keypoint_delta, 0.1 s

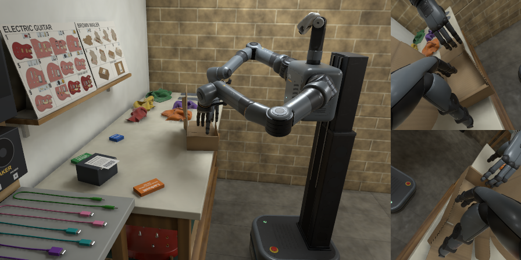R 120 507 1551, 3 96 27, -12 27 -96, 96, tips 17 -13 122, 29 106 123, 6 107 125, -18 107 121. L 61 505 1318, -1 100 -4, 6 -4 -100, 96, tips 17 13 122, 29 -103 124, 6 -108 124, -18 -106 121. Base. Camera 1465, 1 37 93, 100 -2 0

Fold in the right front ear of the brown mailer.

R531503539499494507504502509t500500500i500500500m500501500r500500499 L501504522497502503499499503t500499500i501497498m500500500r500500500 B500500500
